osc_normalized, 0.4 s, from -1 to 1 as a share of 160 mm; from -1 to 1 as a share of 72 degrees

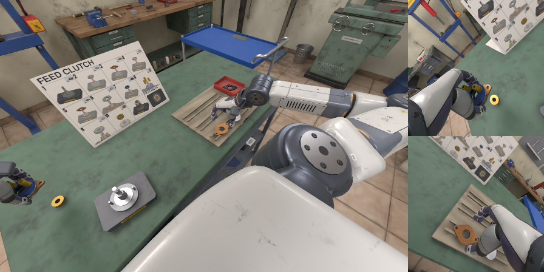R 341 -455 72, 1 0 -100, 100 0 1, 67, tips 15 6 124, 24 88 126, 6 88 126, -10 40 66, -21 39 60. L 560 153 128, 2 0 -100, -98 18 -2, 51, tips 15 -14 124, 24 -79 125, 7 -80 126, -10 -43 56, -22 -42 51. Base. Camera 100 -57 549, 41 -47 -78, -75 -66 0

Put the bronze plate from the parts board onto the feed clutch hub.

[-0.002, -0.002, -0.075, 0.000, 0.000, 0.000, -0.40, 0.000, 0.000, 0.000, 0.000, 0.000, 0.000, 0.000, 0.000, 0.000, 0.000, 0.000, 0.000, 0.000, 0.000, 0.000, 0.000, 0.000, 0.000, 0.000, 0.000, 0.000, 0.26, 0.000, 0.000, 0.000, 0.000, 0.000, 0.000, 0.000, 0.000, 0.000, 0.000, 0.000, 0.000, 0.000, 0.000, 0.000, 0.000, 0.000, 0.000]
